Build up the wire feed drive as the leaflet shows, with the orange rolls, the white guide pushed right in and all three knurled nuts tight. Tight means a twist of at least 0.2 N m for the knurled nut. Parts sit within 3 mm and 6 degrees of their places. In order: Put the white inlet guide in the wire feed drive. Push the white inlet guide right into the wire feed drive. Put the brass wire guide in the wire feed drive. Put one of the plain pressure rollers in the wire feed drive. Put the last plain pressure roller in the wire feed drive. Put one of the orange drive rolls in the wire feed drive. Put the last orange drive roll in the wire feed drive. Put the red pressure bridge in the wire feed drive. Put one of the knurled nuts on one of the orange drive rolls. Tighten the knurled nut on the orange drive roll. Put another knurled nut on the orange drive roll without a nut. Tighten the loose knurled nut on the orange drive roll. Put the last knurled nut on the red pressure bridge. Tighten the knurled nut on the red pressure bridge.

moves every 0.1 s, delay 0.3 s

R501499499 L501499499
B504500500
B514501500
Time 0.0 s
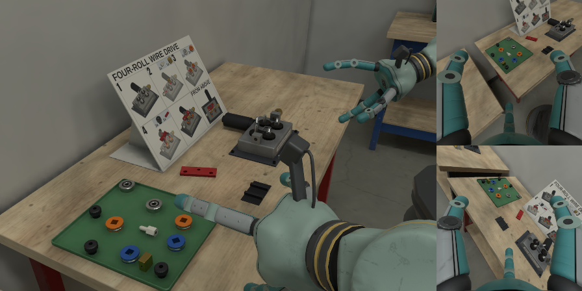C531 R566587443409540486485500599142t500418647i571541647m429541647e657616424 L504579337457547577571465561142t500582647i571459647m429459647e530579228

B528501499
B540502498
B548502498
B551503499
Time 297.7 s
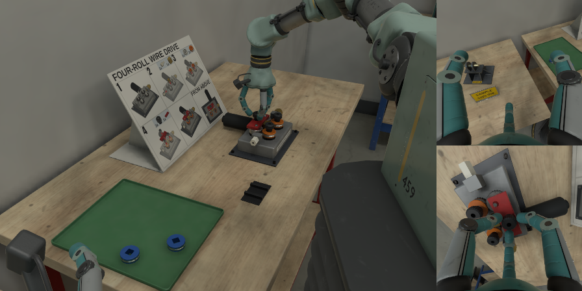C531 R527630517500600499482501598030t500478647i520511647m479512646e574537477 L452579302434547558546465582142t500582647i571459647m429459647e516574206

R501499499500530500500t500517492i483490490m515491491
R502499499500531500500t500518492i482490489m516490490
R501498499500532501500t500515493i483492490m513490492
R501497499500532501500t500516493i481493490m513489492
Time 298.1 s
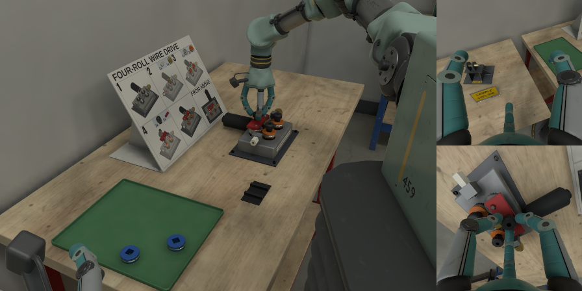C531 R527630517500600499503501600025t500479647i518510647m483510646e574536477 L452579302434547558546465582142t500582647i571459647m429459647e516574206

R501497500501532500500t500517492i478493488m514486491
R501497500501532500500t500519490i475492486m515484489
R501497500501531500500i474493486
R501497500500526500500m513483490
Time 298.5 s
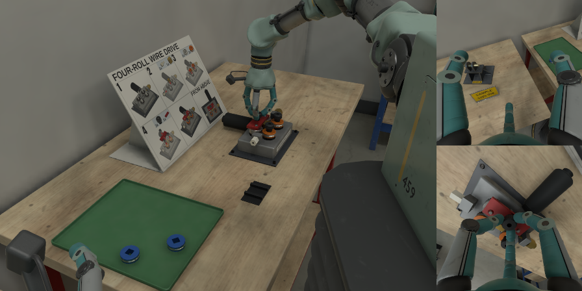C531 R528630517499600499534501594021t500481646i518507646m487511645e573535477 L453579302434547558546465582142t500582647i571459647m429459647e516574206

R500497500500521500500t500518491i474495487m512483490
R501498499500499500500
Ri473497487m511481490
hold
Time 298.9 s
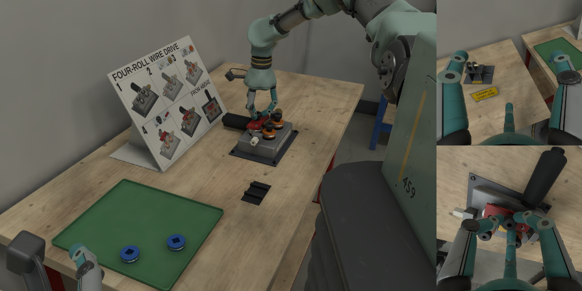C531 R528631517499600500562501579021t500481646i519506646m488512644e572534477 L452579302434547558546465582142t500582647i571459647m429459647e516574206

Rm510480490
hold
Rt501516492i476494487m512484490
Rt500507497i489497496m506493497
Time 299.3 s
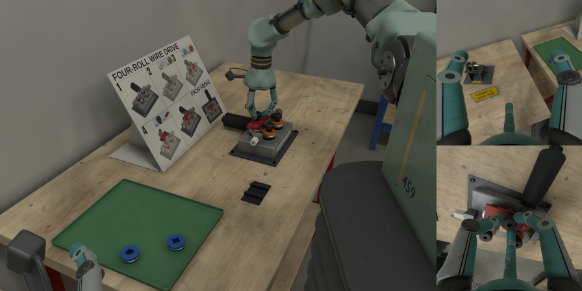C531 R527631517499600499561501579021t500481646i518507646m487512645e572534477 L452579302434547558546465582142t500582647i571459647m429459647e516574206

R502497499t500499500i501500500m500501500
R502496499t500498500i501501500m498501500
R501495499t500497500i502502500m497501500
R501495499t500497500i502503500m496501500
Rt500494500i504505500m494502501
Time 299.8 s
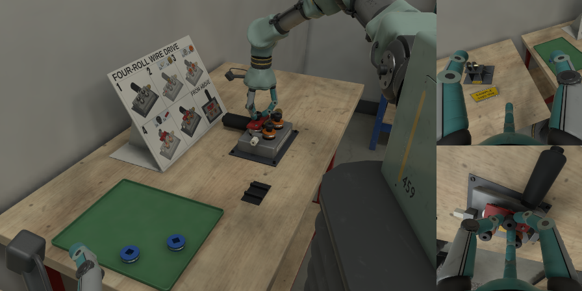C531 R528630517499600500560501580023t500480646i519506646m487512645e572534477 L452579302434547558546465582142t500582647i571459647m429459647e516574206

Ri503505500m493501501
hold
Rm496500501
Ri500501500
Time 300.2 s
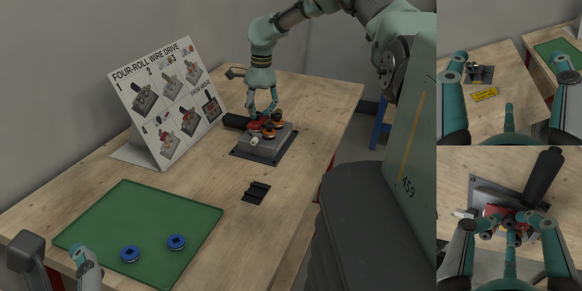C531 R527630517499600500561501579030t500476647i522509646m483514645e572533476 L452579302434547558546465582142t500582647i571459647m429459647e516574206

hold
R502493499i500501500
R502486499t500498500i502502500m498500500
R502473498503500501500t500490500i509506500m490505500
R502460497506500502500t500490500
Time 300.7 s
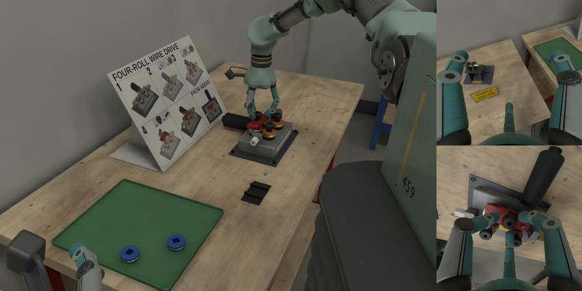C531 R527629517499600500561501579038t500472647i524513646m477514647e572533476 L452579302434547558546465582142t500582647i571459647m429459647e516574206

R504449490512500504500
R508443481519500506500
R510451475521501507500
R511467474519500507500
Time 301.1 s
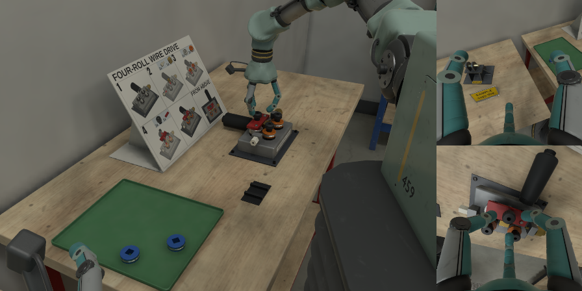C531 R528624517499600502561499579053t500465647i530517646m471517647e573527475 L452579302434547558546465582142t500582647i571459647m429459647e517574206

R509483477515500506500
R508493480511500505500
R507498480509500503500e474472480
R508499480508500503500e488482487
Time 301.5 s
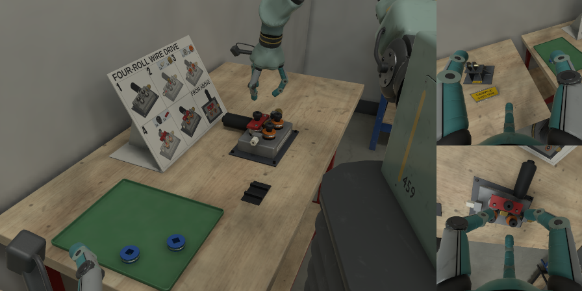C531 R530609512493597522562487578060t500462647i533519646m467519647e575505466 L453579302434547558546465582142t500582647i571459647m429459647e517574206

R508499480508500503500e507492495
R507498482508500504500e526503503
R506497485509500504500e541513509
R506498487509500504500e557529515
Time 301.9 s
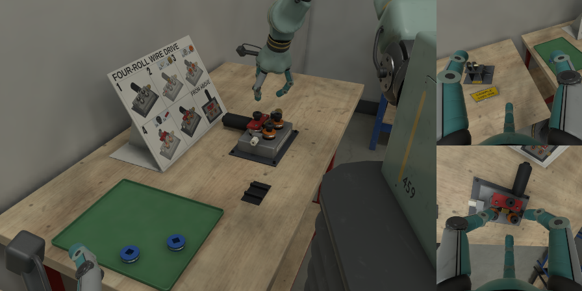C531 R531608507489594533562480576060t500462647i533519646m467519647e569495460 L452579302434547558546465582142t500582647i571459647m429459647e516574206

R503498489509500504500e559537516
R501499492e543532513
Re522521508
hold
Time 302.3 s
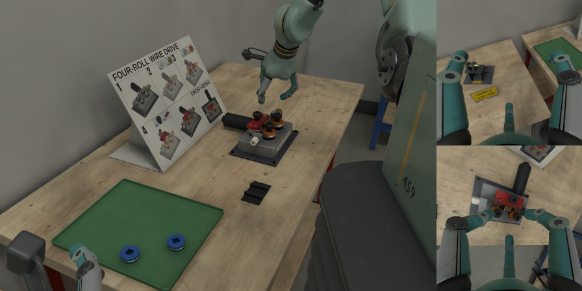C531 R534607502486590541563476574060t500462647i533519646m467519647e580497461 L453579302434547558546465581142t500582647i571459647m429459647e516574206

hold
hold
hold
hold
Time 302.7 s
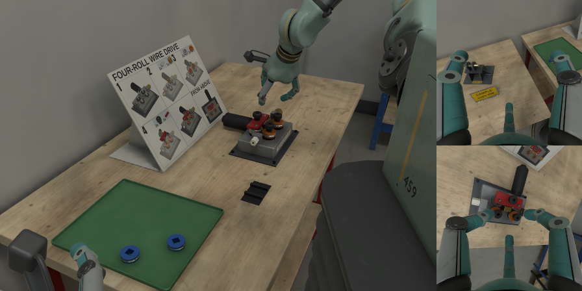C531 R533607500484588545564474573060t500462647i533519646m467519647e591505464 L453579302434547558546465582142t500582647i571459647m429459647e516574206

hold
hold
hold
hold
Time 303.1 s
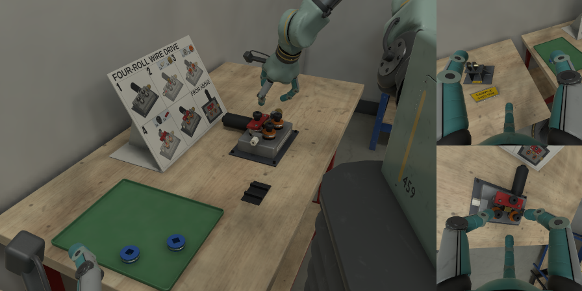C531 R533607500484588545564474573060t500462647i533519646m467519647e591505465 L452579302434547558546465581142t500582647i571459647m429459647e516574206

hold
hold
hold
hold
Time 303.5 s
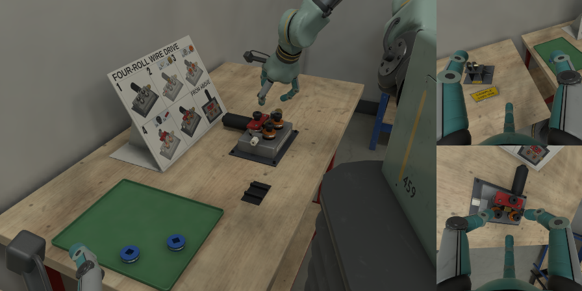C531 R533607500484588545564474573060t500462647i533519646m467519647e591505464 L452579302434547558546465582142t500582647i571459647m429459647e516574206

hold
hold
hold
hold
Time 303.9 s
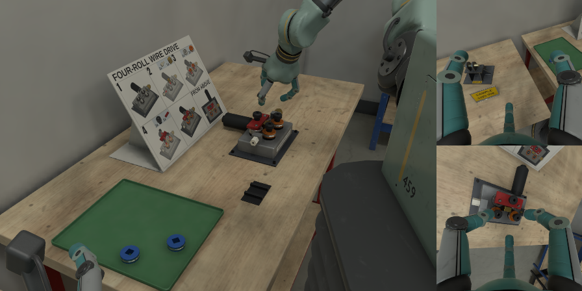C531 R533607500484588545564474573060t500462647i533519646m467519647e591505464 L452579302434547558546465582142t500582647i571459647m429459647e516574206

done
